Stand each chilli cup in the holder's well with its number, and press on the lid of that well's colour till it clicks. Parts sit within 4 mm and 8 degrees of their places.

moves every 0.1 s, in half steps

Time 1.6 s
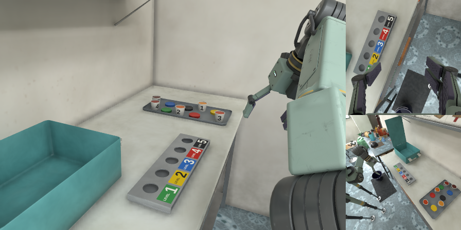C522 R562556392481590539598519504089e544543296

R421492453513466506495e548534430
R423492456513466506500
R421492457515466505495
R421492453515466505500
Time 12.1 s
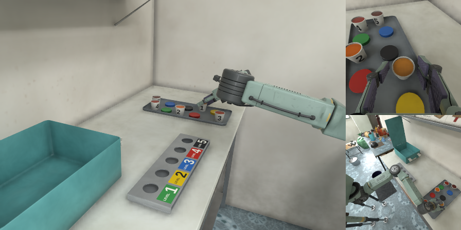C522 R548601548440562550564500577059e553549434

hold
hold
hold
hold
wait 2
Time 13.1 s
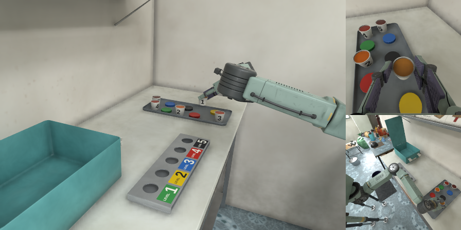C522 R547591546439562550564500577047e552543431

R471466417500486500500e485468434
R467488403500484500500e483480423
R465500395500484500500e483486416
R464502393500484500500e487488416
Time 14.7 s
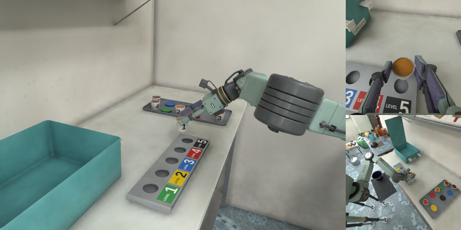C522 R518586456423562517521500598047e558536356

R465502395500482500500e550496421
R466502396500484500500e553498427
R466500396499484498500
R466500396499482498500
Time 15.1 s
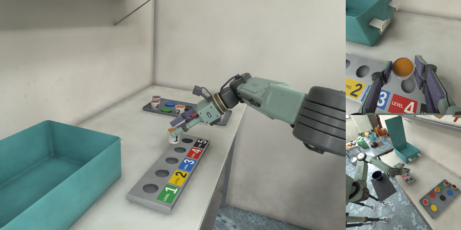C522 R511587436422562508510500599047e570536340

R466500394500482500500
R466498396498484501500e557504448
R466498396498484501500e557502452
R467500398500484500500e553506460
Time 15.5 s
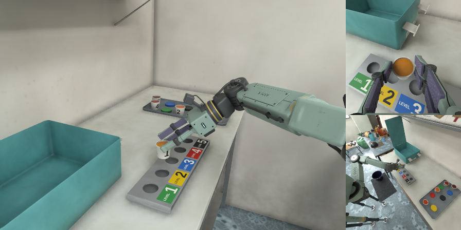C522 R503587410422562497496500600047e583538328

R467504398500482500500e549508462
R470510403500484500500e543510471
R478528431500488500500e525518480
R488542458
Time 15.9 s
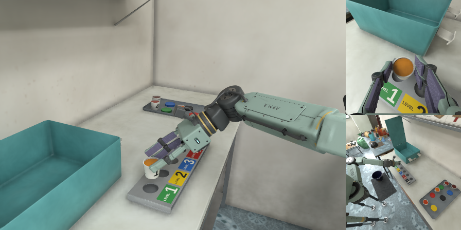C522 R496590390423563488485500599047e592541321

R495530484
hold
hold
hold
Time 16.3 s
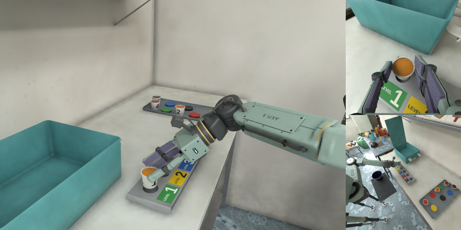C522 R496593388423562488484500599047e592543320

R501518502
R503534501
R502534499
R502526499
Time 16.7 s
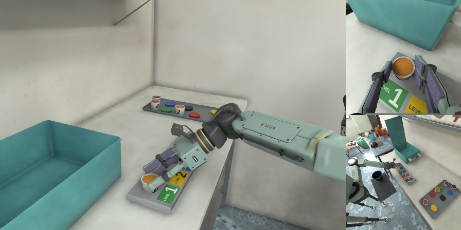C522 R496600388423562488484500599047e591547320

hold
R500504500
R500502500
hold
R500502500500500500510
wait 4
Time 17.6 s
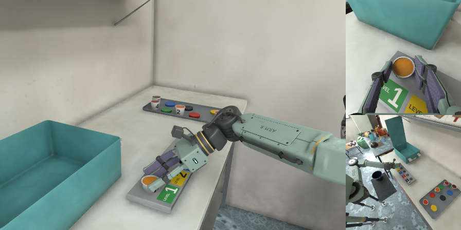C522 R496600388422562488484500599047e591548320

hold
hold
hold
R500494500
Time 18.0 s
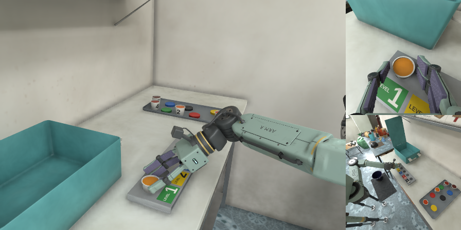C522 R496601388423562488484500599057e591548320

R499470503
R501448513e497460511
R507450545500506500500
R512466580500512500500
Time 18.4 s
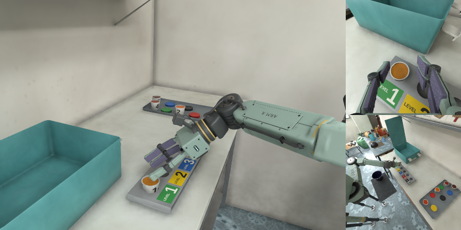C522 R496593390422562488485500599057e590542322

R514484598500516500500
R515494604500516500500
R518500604500516500500e441492549
R516500605500516500500e441490553
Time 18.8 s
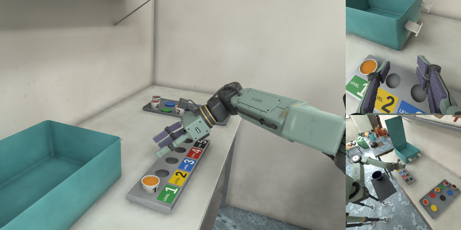C522 R500590415422562498498500600057e578540331

R516500605500516500500e442494558
R516502605500516500500
R516500605500516500500
R518500604500516500500
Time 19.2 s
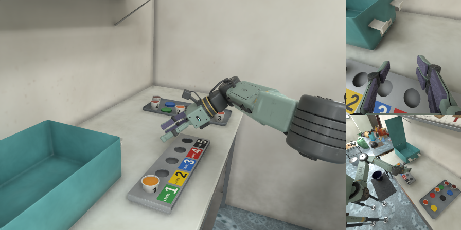C522 R503590435422562506508500600057e565540345

R518500604500516500500
R516500605500516500500e456498570
R518500607502518499500e461498574
R517500603502516499500
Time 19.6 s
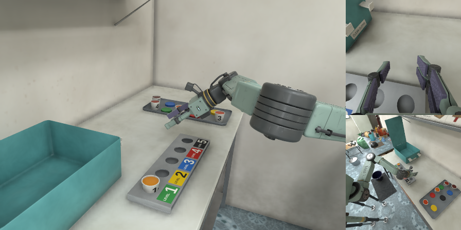C522 R508590461424562517522500598057e555539361

R517500603500516500500
R518500607500518500503
R518500604500516500503
R518500604501516502503
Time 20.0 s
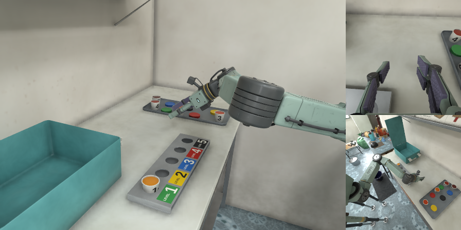C522 R511590481426563525532500595059e548541379

R518500607501518502500e486506580
R518500604502518499500e492502578
R517498603502516499500
R517498603501516502500
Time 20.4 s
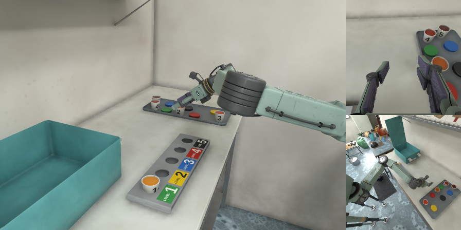C522 R515590508430563535545500589060e546542397

R517500603501516502500
R518502600502516499500
R514514579502512499500
R507522552501510502500
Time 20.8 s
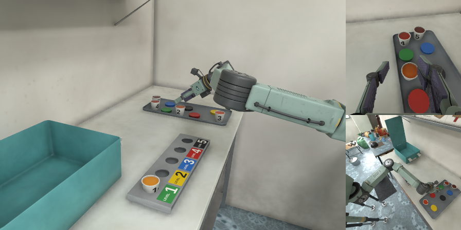C522 R519591528434563542554500584060e547546413

R503516527
hold
hold
hold
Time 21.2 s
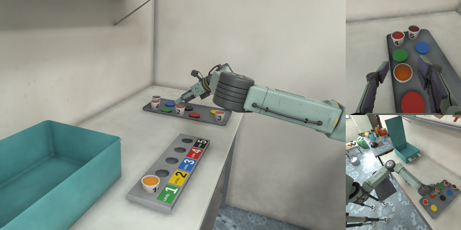C522 R519593532435562544556500583060e547547416

R499520498
R501538497
R501538497
R500528500e499508503
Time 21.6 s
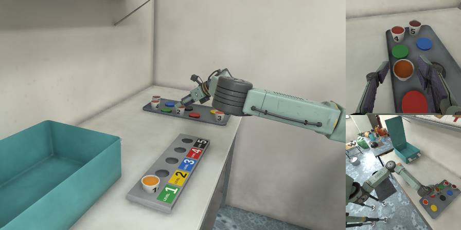C522 R519599531435562544556500583060e546551416

R500514500
hold
hold
R500500500499500498485
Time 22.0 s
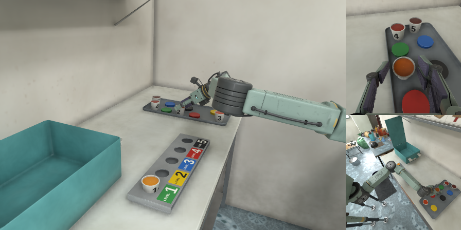C522 R519601531435562544556500583060e546551416

hold
hold
hold
hold
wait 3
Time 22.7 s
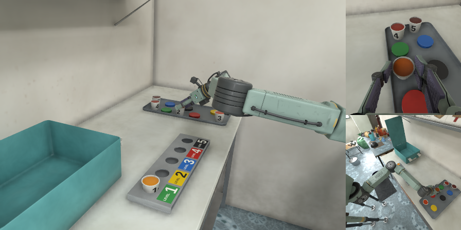C522 R519601531435563544556500583047e547551416

R500470500
R500440496
R495430470500496500500
R492440441500492500500
